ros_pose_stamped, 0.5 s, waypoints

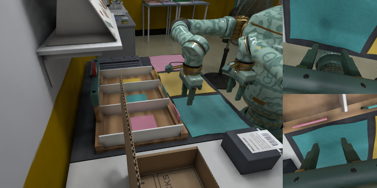R 554 -99 96, 0 -1 -100, -34 -94 1, 50. L 361 -24 95, 0 0 -100, -34 -94 0, 51. Base. Camera 1003 321 522, -40 -72 -57, -87 49 -1
right_pose: {position: {x: 0.5544, y: -0.0987, z: 0.0961}, orientation: {x: 0.985, y: -0.174, z: 0.000, w: 0.003}}
right_gripper: {position: 0.0501}
left_pose: {position: {x: 0.3608, y: -0.0241, z: 0.0955}, orientation: {x: -0.985, y: 0.172, z: 0.002, w: 0.001}}
left_gripper: {position: 0.0512}
base: {forward: 0.0000, left: 0.0000, turn_left: 0.000}

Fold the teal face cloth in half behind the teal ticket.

right_pose: {position: {x: 0.5538, y: -0.0952, z: 0.0161}, orientation: {x: 0.986, y: -0.166, z: -0.001, w: 0.001}}
left_pose: {position: {x: 0.3594, y: -0.0205, z: 0.0181}, orientation: {x: -0.986, y: 0.168, z: 0.001, w: 0.001}}
base: {forward: -0.0001, left: 0.0003, turn_left: 0.000}
